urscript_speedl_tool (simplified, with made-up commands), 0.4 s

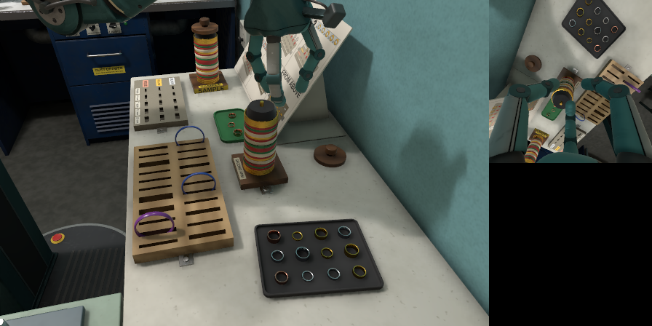R 64 269 508, 14 99 -4, -96 12 -27, 42, tips 0 -29 153, 25 14 153, -25 15 152. Base. Camera 1325, 1 64 77, 100 -1 0

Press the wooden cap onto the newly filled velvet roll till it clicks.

speedl(in_tool([-0.001, 0.000, 0.000, 0.00, 0.00, 0.00]), a=5)
rq_move(184)
set_thumb([0.000, 0.000, 0.000])
set_index([0.000, 0.000, 0.000])
set_middle([0.000, 0.000, 0.000])
set_base([0.115, 0.003, 0.145])
